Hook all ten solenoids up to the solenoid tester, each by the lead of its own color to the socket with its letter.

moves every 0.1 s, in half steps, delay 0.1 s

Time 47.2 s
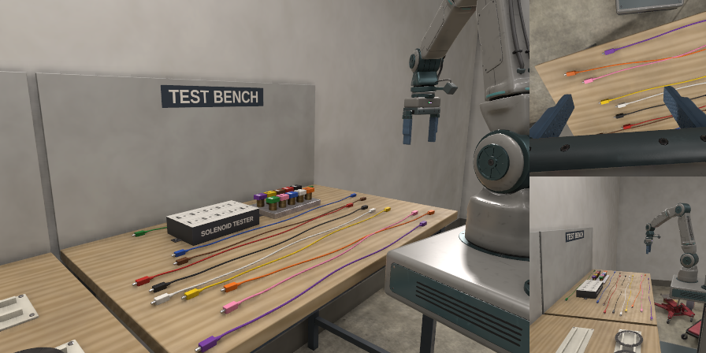C511 R610528515500600499416500446110e607433436

hold
B505500505
B517500517
B534501534
B548502549
R494502503 B556503555
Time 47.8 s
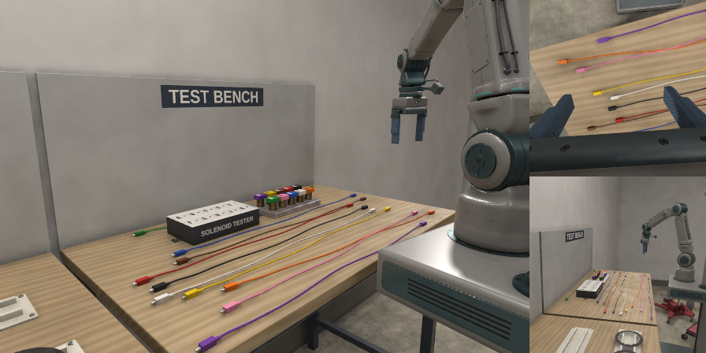C511 R599528522500600500419500441110e602432440

B555503553
B546502544
B531501530
B514500512
R506498497
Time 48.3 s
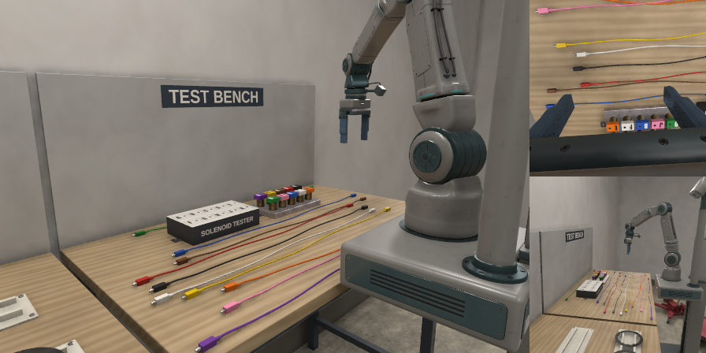C511 R565529536501600499429500429110e580433456

hold
hold
hold
hold
hold
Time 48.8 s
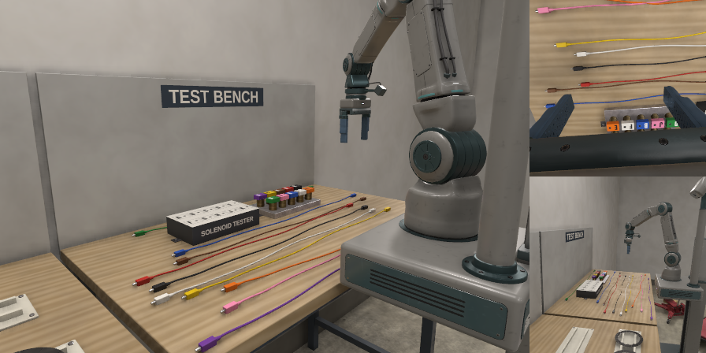C511 R567528535500600499429500430110e580432457

R486506480494506500460
R469514461490514501460
R449520438484522501460
R439524422482528501464
R432526413479532501500
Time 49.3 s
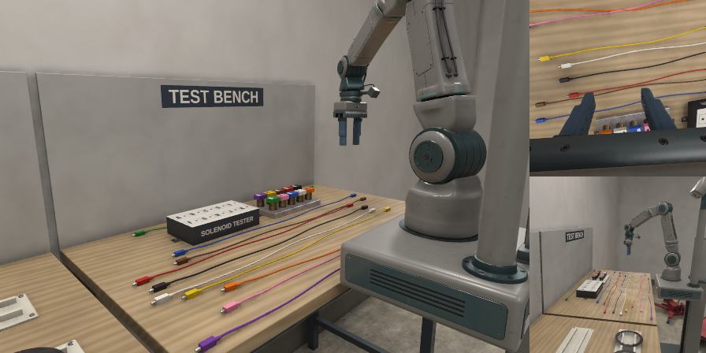C511 R560531527499600492422494438041e579432456

R430526411476532502500
R429526410476532502500
R429528410476532502500
R429526410477532503500
R430526411477532503500
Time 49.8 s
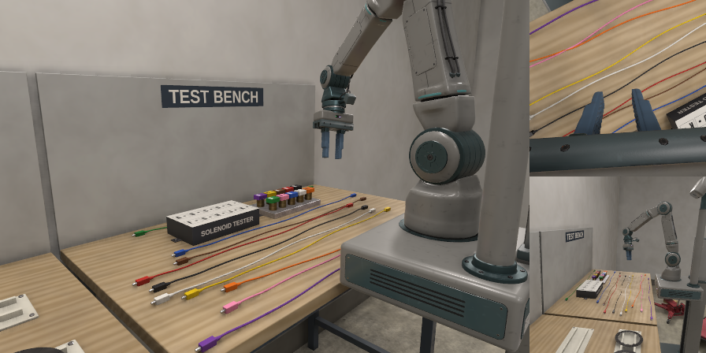C511 R542538504494596473408484465033e577432453

R430526411477532503500
R429526410476532504500
R429526410476532504500
R430526411476532502500
R430526411476532502500
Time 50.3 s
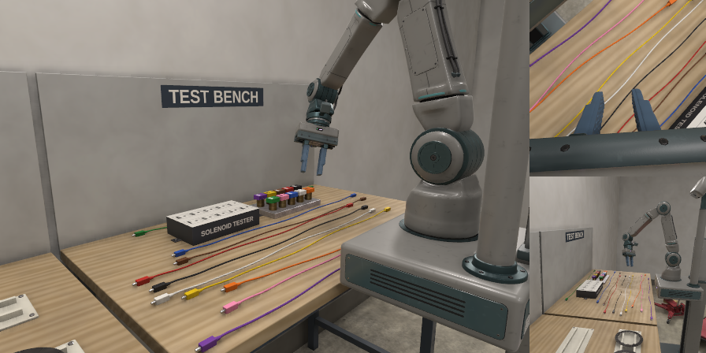C511 R524545481482589458402478496033e573432453

R428526411477532503500
R429526410477532503500
R430528411477532503500
R429528413477532503500
R430528414477532503500
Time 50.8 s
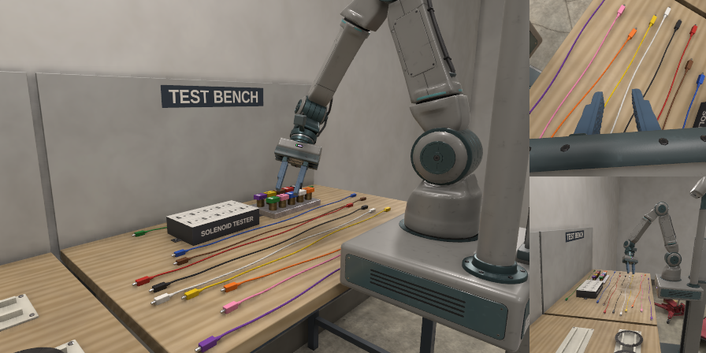C511 R506552458468580448406480528033e566434454

R430530414477532503500
R430532414477532503500
R432534415477532503500
R432538415479532504500
R433544420479532504500
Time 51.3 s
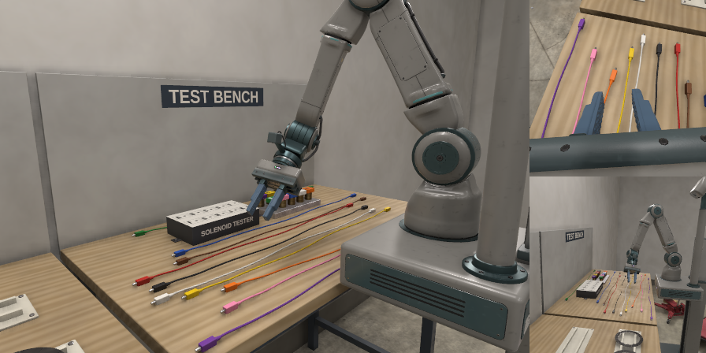C511 R489560436452568445418488556033e554439457

R437550424479530504500
R452560441480528503500e405560505
R466566461483526503500
R483564483486522503500
R494552497490516501500
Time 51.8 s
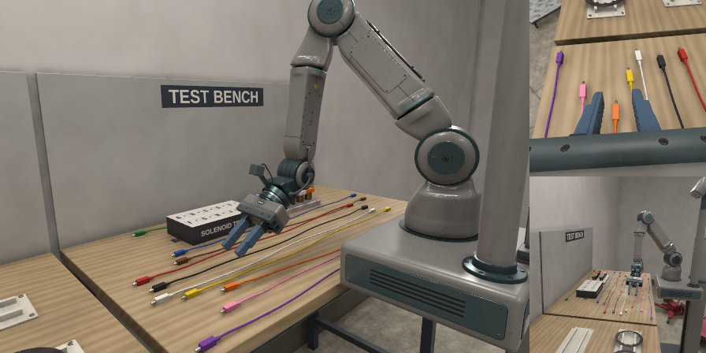C511 R477574421438558448434498575033e533452460

R500530503
R500510500499504501500
hold
R500500500500500500500
R500500500
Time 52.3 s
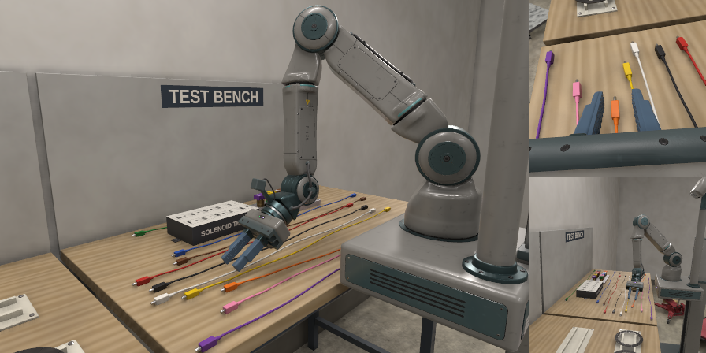C511 R477580421434556450439500579033e525460462

hold
R500508497500500500487
R501524493500498500500
R501540490
R500548492500496500500
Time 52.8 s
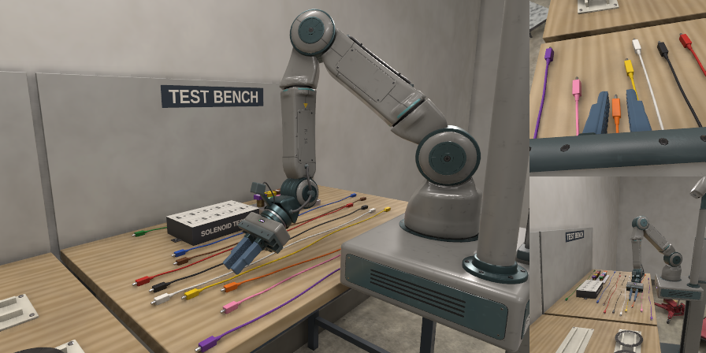C511 R477583420435556449438500579020e524461462

R500546494
R501538499
R503524500
hold
R500510500501500499480
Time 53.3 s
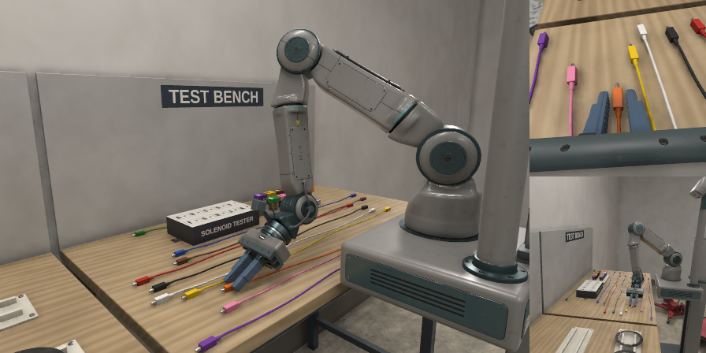C511 R477590419435555448437500578020e516471464

hold
R500500500500500500500
hold
R497500500500500500505
hold
